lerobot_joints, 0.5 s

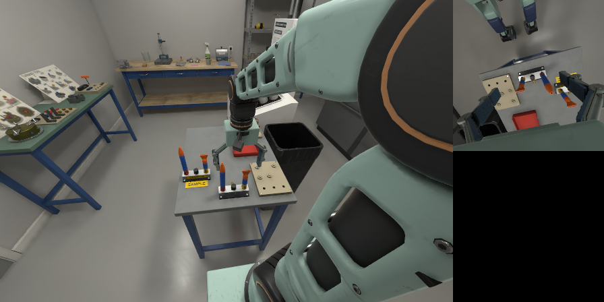R joints -21 -3 -15 120 -2 63 8, 372 29 249, 0 -1 -100, 2 100 -1, 138. Torso joints 399. Base. Camera 3 124 663, 74 -10 -67, -14 -99 0
{"j1.pos": -20.8, "j2.pos": -3.2, "j3.pos": -15.0, "j4.pos": 119.7, "j5.pos": -1.6, "j6.pos": 63.5, "j7.pos": 8.0, "grip.pos": 100, "t1.pos": 399.4, "forward.pos": 0.0, "left.pos": 0.0, "turn_left.pos": 0.0}

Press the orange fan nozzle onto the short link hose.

{"done": true}
